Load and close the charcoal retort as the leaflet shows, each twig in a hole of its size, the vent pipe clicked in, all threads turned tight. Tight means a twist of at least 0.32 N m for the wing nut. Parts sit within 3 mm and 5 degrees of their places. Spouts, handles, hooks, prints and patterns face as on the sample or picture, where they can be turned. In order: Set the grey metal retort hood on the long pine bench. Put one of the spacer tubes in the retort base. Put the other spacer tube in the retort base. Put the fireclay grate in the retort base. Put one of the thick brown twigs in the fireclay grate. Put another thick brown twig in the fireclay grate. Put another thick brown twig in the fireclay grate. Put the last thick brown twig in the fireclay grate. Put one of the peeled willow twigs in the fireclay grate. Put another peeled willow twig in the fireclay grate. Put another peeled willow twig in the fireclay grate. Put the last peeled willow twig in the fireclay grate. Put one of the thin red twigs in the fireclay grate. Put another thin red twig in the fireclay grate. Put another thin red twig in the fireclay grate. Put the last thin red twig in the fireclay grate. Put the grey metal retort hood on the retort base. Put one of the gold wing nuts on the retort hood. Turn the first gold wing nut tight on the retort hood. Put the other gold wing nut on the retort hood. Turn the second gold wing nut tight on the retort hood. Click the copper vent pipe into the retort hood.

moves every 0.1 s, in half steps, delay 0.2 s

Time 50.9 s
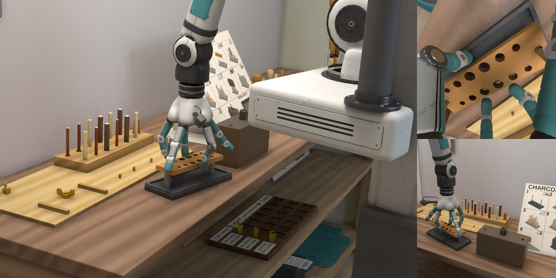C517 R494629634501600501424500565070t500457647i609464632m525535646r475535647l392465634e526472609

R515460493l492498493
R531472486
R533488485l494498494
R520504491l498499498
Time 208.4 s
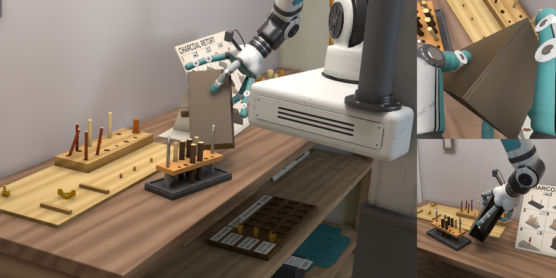C517 R507600683436571472520551584071t500455646i593470644m523536646r477536645l403468642e562478637

R422484494445554477500i499501500m496471490r505473491
R425486495444556475500
R428488496446556474500i499501500m496471490r504472491
R430488497448556474500i498501501r503472491
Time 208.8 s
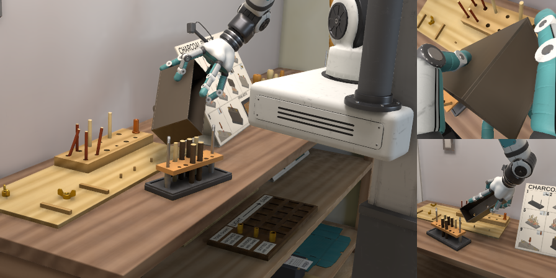C517 R489598682438572469559569542071t500455646i591470644m523536646r477536645l403468642e553478636

R431490499448556474500
R434492500448556474500m497471490r502472491
R439494502448556474500
R443494507447556472500
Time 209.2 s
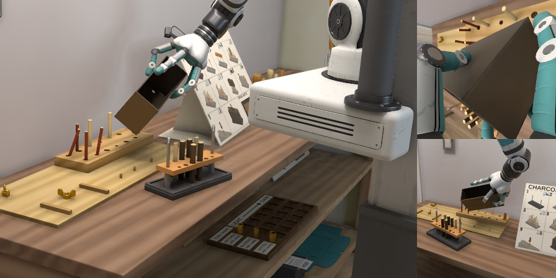C517 R473596682439572467579560486071t500455646i590471645m523536646r477536646l403468642e545481635

R449498508447554472500m498471491r501472492
R456502514447554472500
R465506521452552472500
R480510518467538480500m499471491r500472491
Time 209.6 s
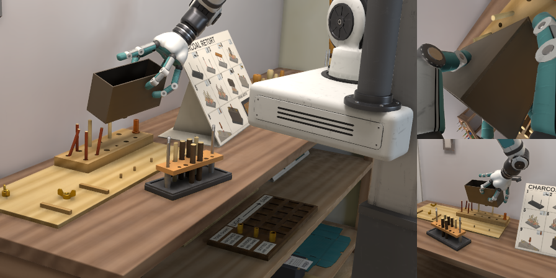C517 R459597684441571462570521431071t500455646i589471645m524535646r477536646l403468642e537489638

R491512509480522490500
R499506503m500471491r499472491
hold
R502496499r498472491
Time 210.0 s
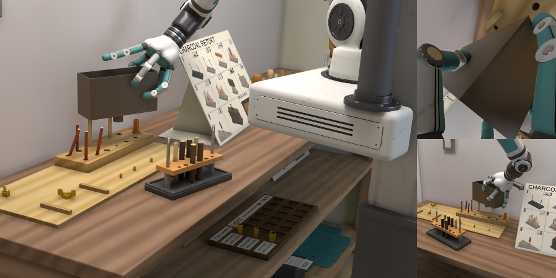C517 R456599687442571461556501417071t500455646i589471645m524535646r477535646l403468642e535495640

hold
R502498499m500471491r497471491
R502504499497502504500
R502510499
R502512499497502504500m502471491r496472491
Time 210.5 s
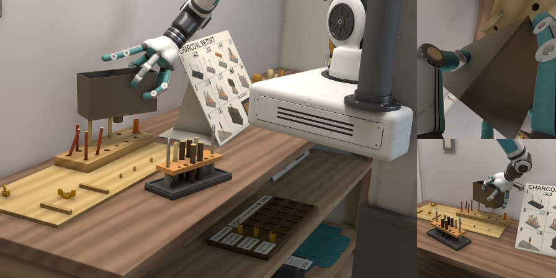C517 R456600687441571461556501417071t500455646i589471645m525535646r477535646l403468642e535495640

R503508501497500504500
R504508500
R504508498498500501500
R502506499r495471491
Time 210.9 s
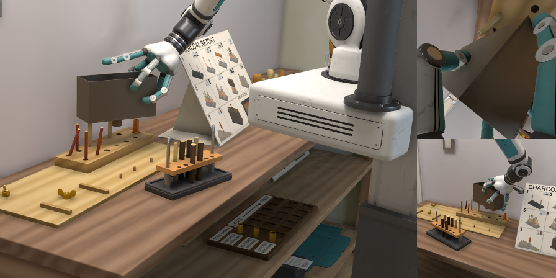C517 R456603687440569460556500417071t500454646i589471645m525535646r477535646l403468642e535497641

R502504499
R502502499m503472491r494472491
hold
hold
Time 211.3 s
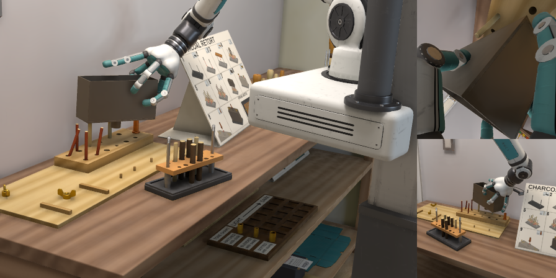C517 R456604687439568459555500417071t500454646i589471645m524534646r476534646l403468642e534499642

Rm505472491r493472491
hold
R502496499
R500494500
R501494497
R503496496
R504496498
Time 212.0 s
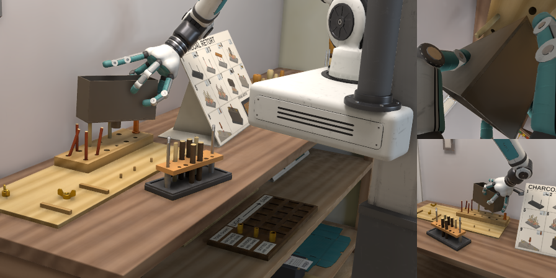C517 R456604687439568459555499417071t500454646i589471645m524534646r476534645l403468642e534499642

R503496501
hold
R504498498
R504498500
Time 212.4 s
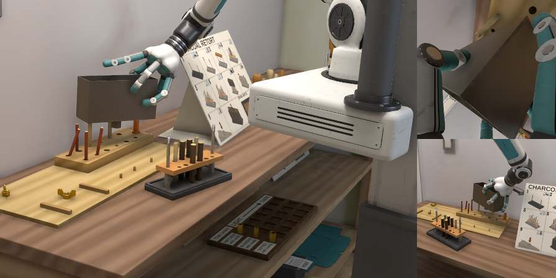C517 R456604687440569459555500417071t500454646i589471645m524534646r476534645l403468642e535499642

hold
hold
R504496498
hold
R503496501
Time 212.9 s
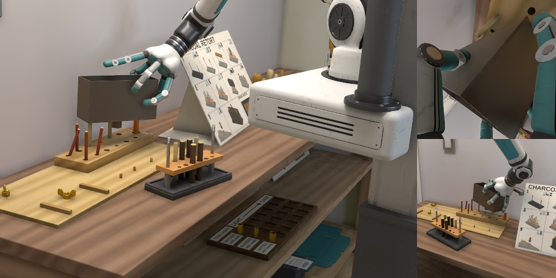C517 R457604687440569459555500417071t500454646i589471645m524534646r476534645l403468642e535499642

R503498501
R504498500
hold
R502496499
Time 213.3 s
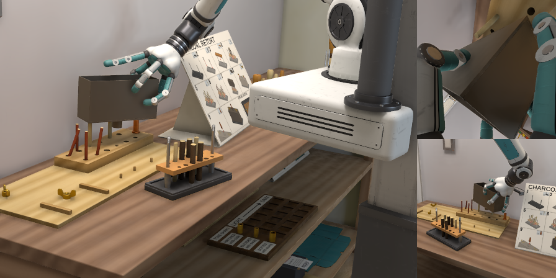C517 R457604688440569459555500417071t500453646i589471645m524534646r476534645l403468642e535499642

R499498498
R496500495
Rt500537484r493473492
hold
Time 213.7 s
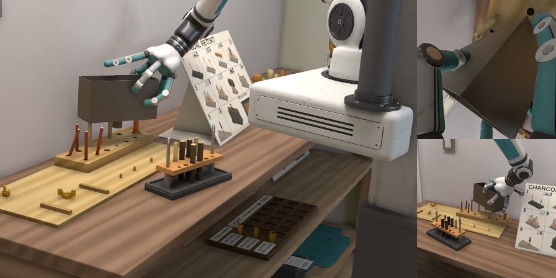C517 R457604688440569459555500417071t500453646i589471645m524534646r476534645l402468642e535499642

hold
R498492496
R498486496
R500482496
R501482497
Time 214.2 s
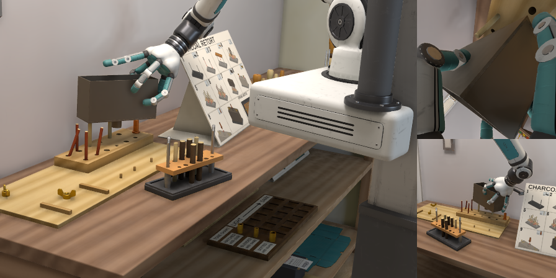C517 R456604687440568459555500417071t500454646i589471645m524534646r476534646l402468642e535499642

hold
R502494499
hold
hold
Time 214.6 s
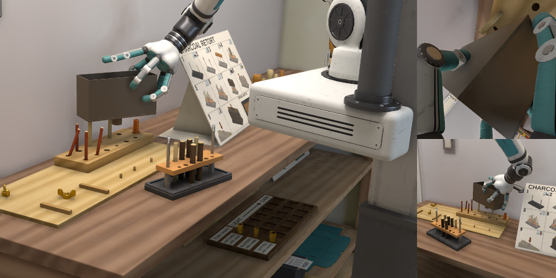C517 R456601687440569460555500417071t500453646i589471645m525534646r475534646l402468641e535497641

hold
hold
hold
R504496500
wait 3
R503502496
R503506496
R503508496
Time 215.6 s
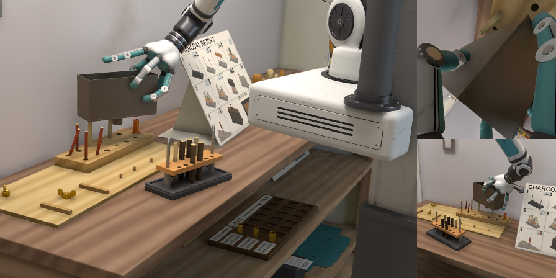C517 R456601687440569460555500417071t500453646i589471645m525534646r475534646l402468641e535497641

R502506499
R502506499
R502506499
hold
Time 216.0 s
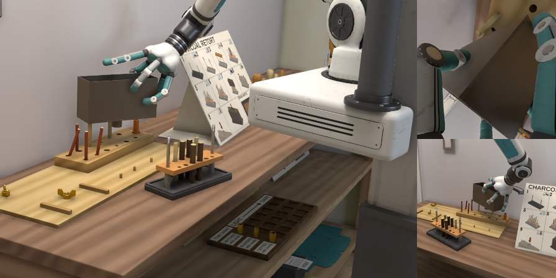C517 R457603687440569460555500417071t500453646i589471645m525534646r475534646l402468641e535498642

R501500497
hold
hold
R499498498
R497496499
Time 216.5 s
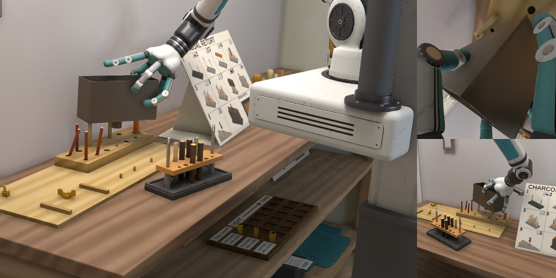C517 R457604687439568459555500417071t500453646i589471645m525534646r475534646l402468641e535499642

R498496496
R502498495
R501498497
R500498500
R502498499
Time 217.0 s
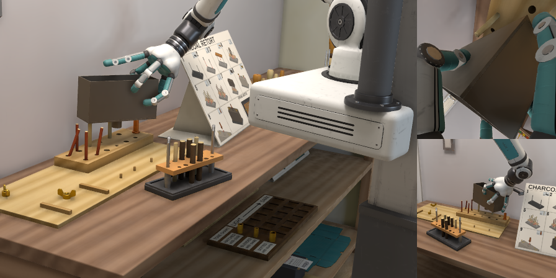C517 R457604687439568459555500417071t500453646i589471645m525534646r475534646l402468641e535498642

R503498496
R502498499
hold
R502498499
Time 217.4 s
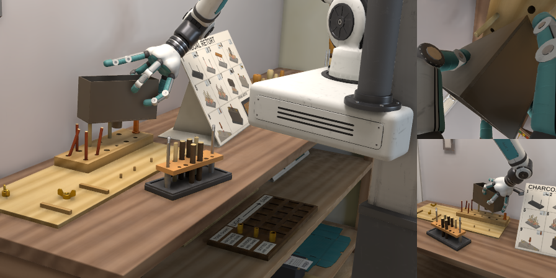C517 R457604687439568459555500417071t500453646i589471645m525534646r475534646l402468641e535498642

R504496498
R503496501
hold
R505496502
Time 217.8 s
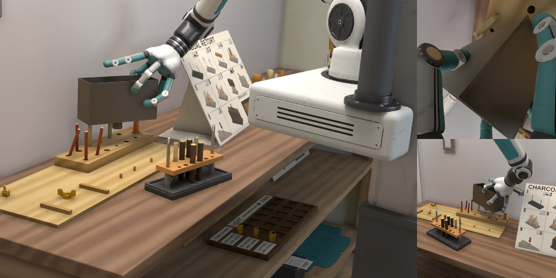C517 R457604687440568459556499417071t500453646i589471645m525534646r475534646l402468641e535498642

R506496499501500502500
R505496502
R504494505
R505494502500500500500
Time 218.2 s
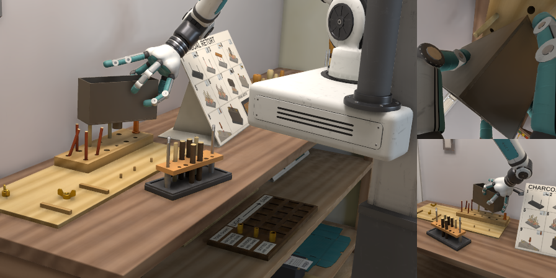C517 R457604687439568459556500417071t500453646i589471645m525534646r474534646l402468641e535498642

R507494501
R504496498
R499500498
hold
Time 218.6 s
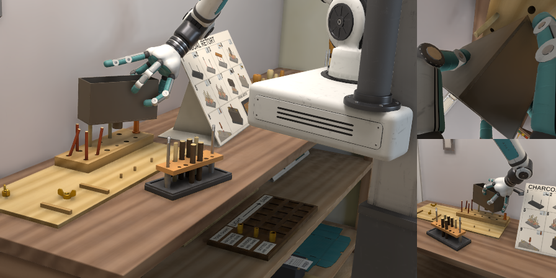C517 R457604687440568459556500417071t500453646i589471645m525534646r474534646l402468641e535498642

R499498498
hold
hold
hold
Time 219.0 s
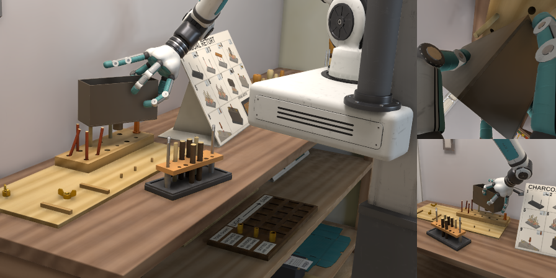C517 R457605687440569459556500417072t500453646i589471645m525534646r474534646l402468641e535499642

hold
R502504499
R501514497
R501526497
R499528498
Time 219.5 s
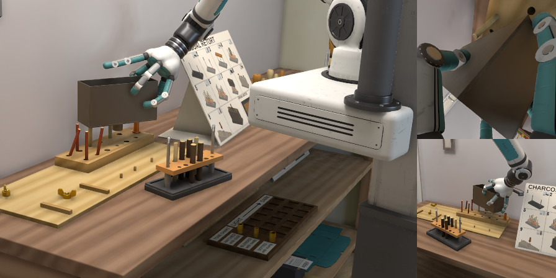C517 R457606687440569459556500417072t500453646i589471645m525534646r474534646l402468641e534500643

R496520495505500496500
R494506492508500489500m505473492r495472491
R494492492508500489500
R495486494506500493500
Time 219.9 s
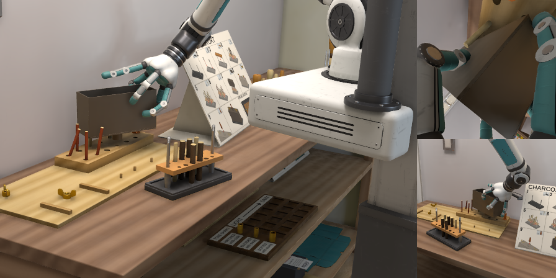C517 R456611686442571461556500417072t500453646i589471645m525534646r474534646l402468641e533502643

R496486497505500496500
R498486496
R499486498502500499500
R499486498
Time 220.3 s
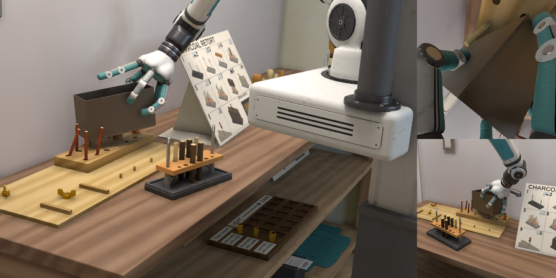C517 R455610686446576464556500417072t500453646i589471645m525534646r474534646l402468641e532499641

R502486499500500500500
hold
hold
hold
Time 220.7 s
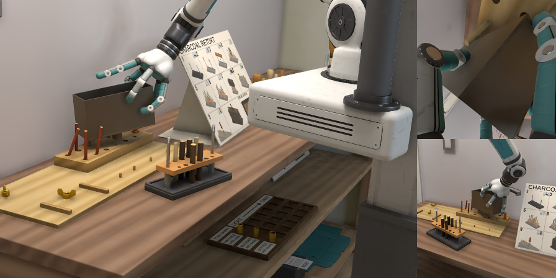C517 R454609685447577464556500417072t500453646i589471645m526533646r474534646l402468641e531498640

hold
hold
R502492499
hold
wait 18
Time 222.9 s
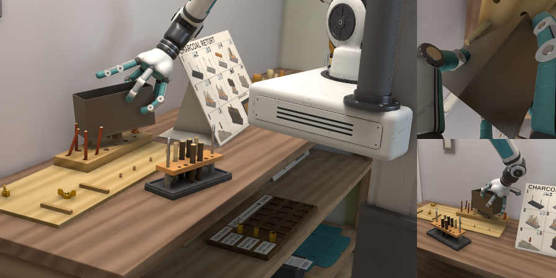C517 R454609685447577464556500417072t500453646i589471645m527533646r475534646l402468641e531498640

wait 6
R504490500
hold
Rm502474492
hold
hold
R502492499
hold
hold
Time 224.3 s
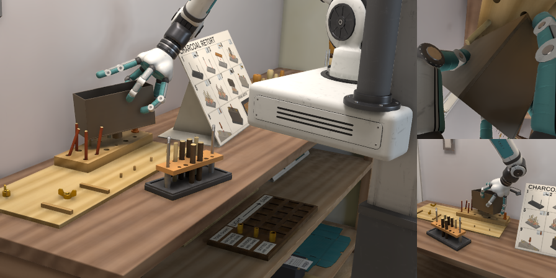C517 R454609685447577464556500417072t500453646i589471645m527533646r475534646l402468641e531497640

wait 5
R504490500
hold
hold
hold
R502492499
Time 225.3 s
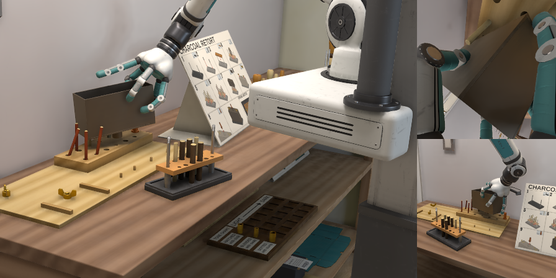C517 R454608685447577464556500417072t500453646i589471645m527533646r474534646l402468641e531497640

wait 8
R503490501
hold
hold
hold
hold
R504492498
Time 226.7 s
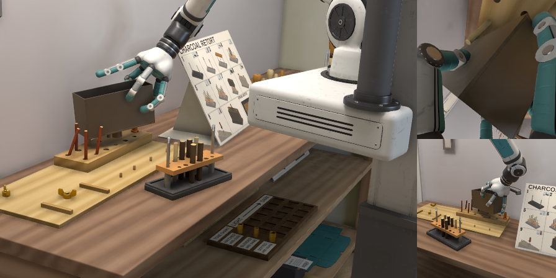C517 R454608685447577464556500417072t500453646i589471645m527533646r474534646l402468641e531497640

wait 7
R504490500
hold
hold
hold
hold
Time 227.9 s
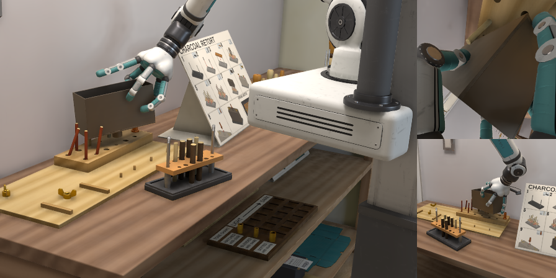C517 R455608685447577464556500417072t500453646i589471645m527533646r474534646l402468641e532497639

hold
hold
hold
hold
hold
R502492499
hold
hold
hold
hold
Rm501474492r494472491
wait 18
R504490500
hold
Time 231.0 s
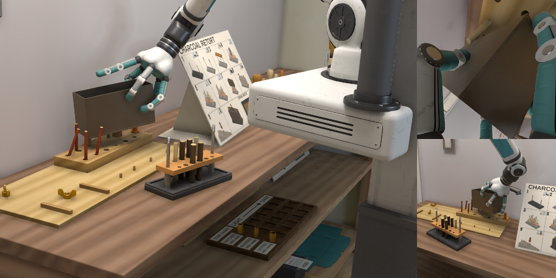C517 R454608685447577464556500417072t500453646i589471645m527533646r474534646l402468641e532497639

hold
R502492499
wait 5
R504490500
hold
hold
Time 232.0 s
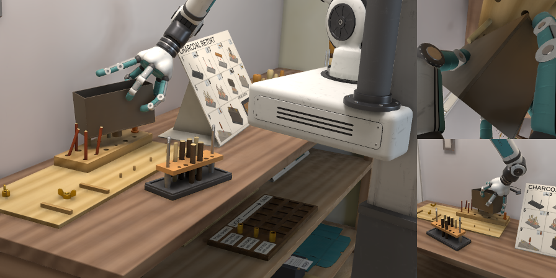C517 R454608685447577464556500417072t500453646i589471645m527533646r474534646l402468641e532497639

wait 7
R502490499
hold
hold
hold
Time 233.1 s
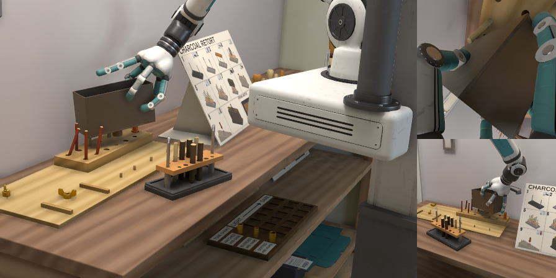C517 R454607685447577464556500417072t500453646i589471645m527533646r474534646l402468641e532497639

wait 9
R504490500
hold
hold
Rr493472491
hold
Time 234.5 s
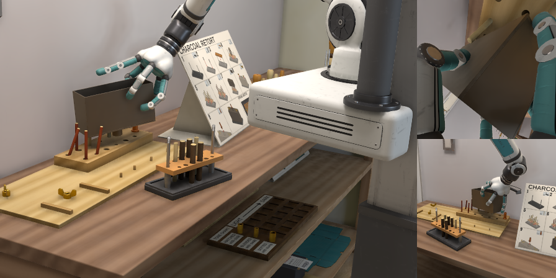C517 R455607685447577464556500417072t500453646i589471645m527533646r474534646l402468641e532496639

hold
hold
hold
R502490499
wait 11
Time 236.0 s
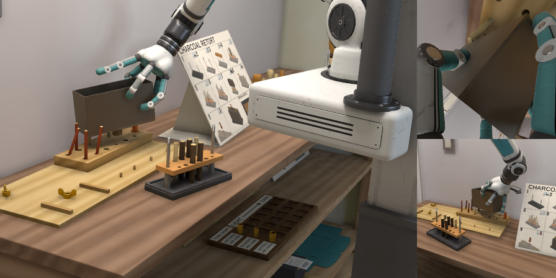C517 R454607685447577464556500417072t500453646i589471645m527533646r474534646l402468641e532496639

hold
hold
R504490498
hold
hold
R503492501
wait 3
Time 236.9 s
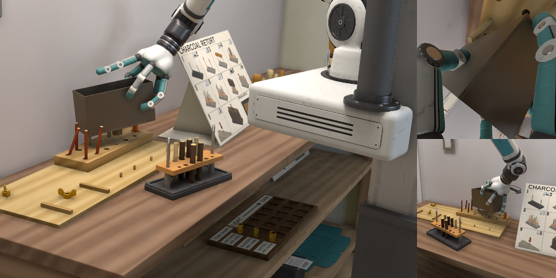C517 R454607685447577464556500417072t500453646i589471645m527533646r474534646l402468641e532496639

hold
hold
hold
hold
hold
hold
hold
hold
hold
hold
Rt501538483m500474492
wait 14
R504490498
hold
hold
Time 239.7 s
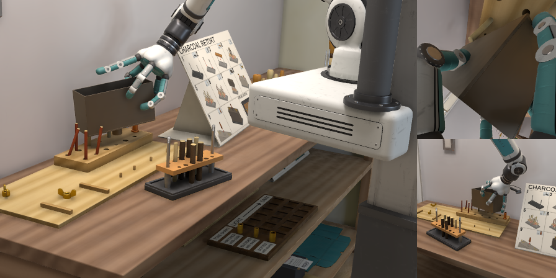C517 R454607685447577464556500417072t500453646i589471645m526533646r474534646l402468641e532496639

hold
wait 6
R503490501
hold
hold
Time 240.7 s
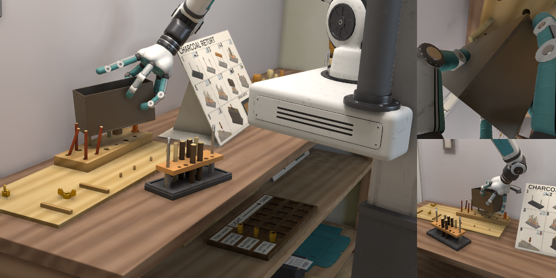C517 R454606685447577464556500417072t500453646i589471645m526533646r474534646l402468641e532496639

hold
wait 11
R504490498
hold
hold
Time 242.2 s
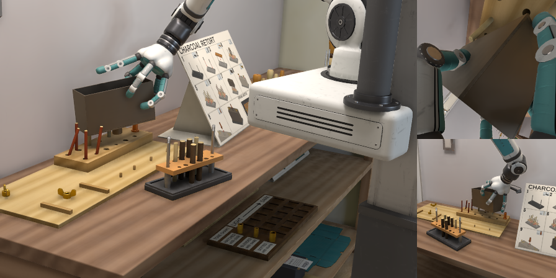C517 R454606685447577464556500417072t500453646i589471645m526533646r474534646l402468641e532496639

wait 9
R503490501
hold
hold
hold
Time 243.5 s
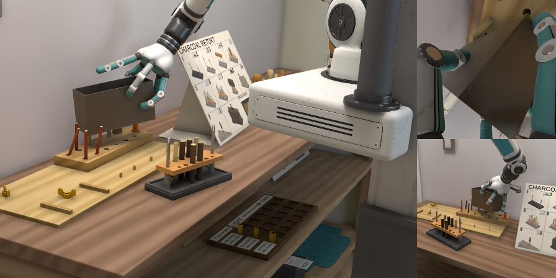C517 R454606685447577464556500417072t500453646i589471645m526533646r474534646l402468641e532496639

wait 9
R504490498
hold
hold
hold
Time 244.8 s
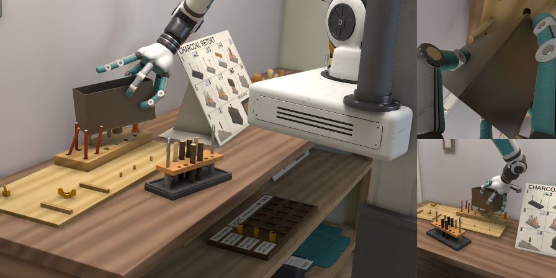C517 R454605685447577464556500417072t500453646i589471645m526533646r474534646l402468641e532496639

hold
hold
hold
hold
hold
hold
hold
hold
hold
hold
Rt501537483m499474492r492472491
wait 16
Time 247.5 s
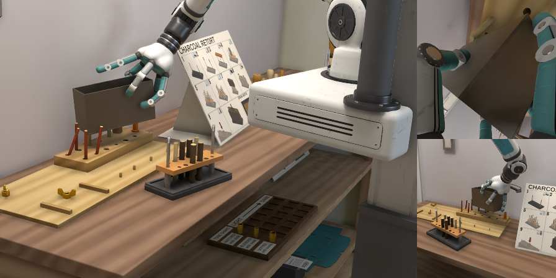C517 R454605685447577464556500417072t500453646i589471645m526533646r473534646l402468641e532495639

hold
hold
hold
R503490501
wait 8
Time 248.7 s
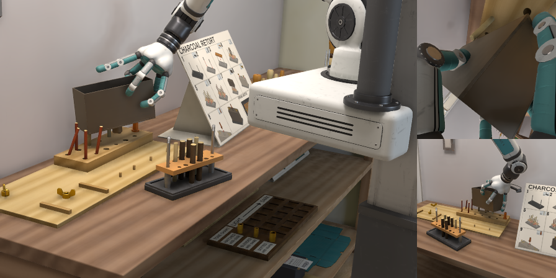C517 R454605685447577464556500417072t500453646i589471645m526533646r473534646l402468641e532495639

hold
hold
hold
hold
R504490498
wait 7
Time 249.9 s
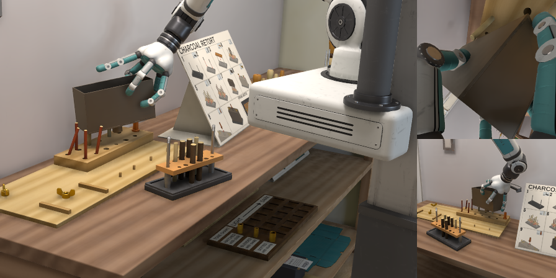C517 R454605685447577464556500417072t500453646i589471645m526533646r473534646l402468641e532495639

Rm500474492r495473491
hold
hold
hold
hold
hold
R502490499
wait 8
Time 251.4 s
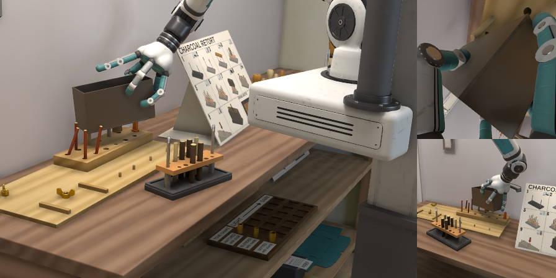C517 R454605685447577464556500417072t500453646i589471645m526533646r473534646l402468641e532495639

hold
hold
hold
hold
R504490500
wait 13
